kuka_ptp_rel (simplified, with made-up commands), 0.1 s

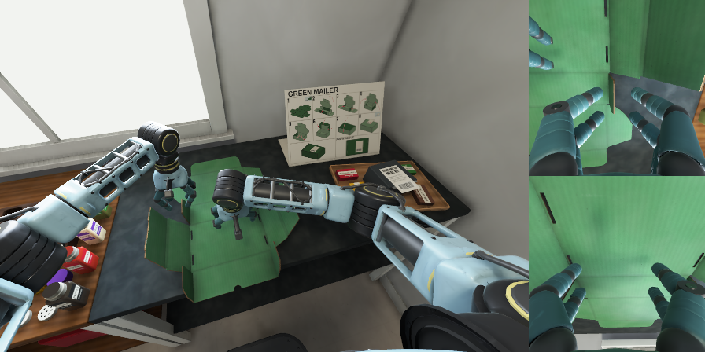R joints 55 19 -75 96 42 -89 -21, 486 -19 54, 29 1 -96, -1 100 1, 90, tips 19 -53 131, 19 53 132, -19 53 131, -19 -53 131. L joints 70 19 -70 66 65 -100 -47, 555 137 102, -7 10 -99, -1 99 10, 35, tips 19 26 131, 19 -26 131, -19 -25 131, -19 25 131. Torso joints 711. Base. Head -15 47. Camera 132 -20 611, 66 -18 -73, -26 -97 0

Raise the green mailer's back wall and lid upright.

R: PTP_REL {A1 -0.05, A2 0.00, A3 0.05, A4 0.04, A5 -0.05, A6 -0.04, A7 -0.01}
R: GRIP(90.0)
L: PTP_REL {A1 -0.04, A2 -0.03, A3 0.02, A4 0.04, A5 -0.04, A6 -0.01, A7 0.05}
L: GRIP(34.6)
